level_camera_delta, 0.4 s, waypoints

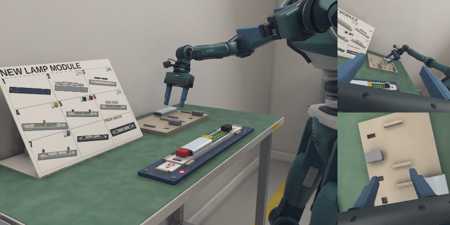R 22 262 1298, -22 91 -34, -84 0 54, 61. L 205 -28 763, -50 7 87, 79 -38 48, 110. Base. Camera 1197, 0 23 97, 100 0 0

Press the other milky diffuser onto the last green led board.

R477501632502501500500 B500500500
